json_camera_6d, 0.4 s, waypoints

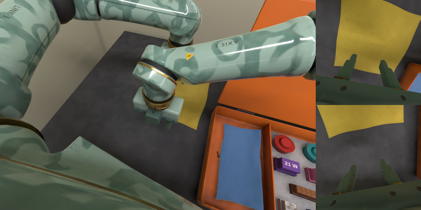R 0 50 437, -1 53 85, 94 29 -17, 52. L 62 -99 535, -1 54 84, 94 29 -18, 52. Base. Head 29 57. Camera 514, 0 -54 -84
{"right": {"position": [0.000, 0.050, 0.437], "rotation": [0.332, -0.799, 0.502, 0.943, 0.285, -0.169], "gripper": 0.052}, "left": {"position": [0.062, -0.099, 0.535], "rotation": [0.340, -0.789, 0.512, 0.940, 0.290, -0.179], "gripper": 0.052}, "base": [0.000, 0.000, 0.000], "head": [0.499, 1.000]}

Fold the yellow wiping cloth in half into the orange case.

{"right": {"position": [0.039, 0.010, 0.554], "rotation": [0.376, -0.786, 0.492, 0.927, 0.314, -0.206], "gripper": 0.052}, "left": {"position": [0.107, -0.133, 0.649], "rotation": [0.380, -0.773, 0.509, 0.925, 0.321, -0.203], "gripper": 0.052}, "base": [0.000, 0.000, 0.000], "head": [0.498, 1.000]}
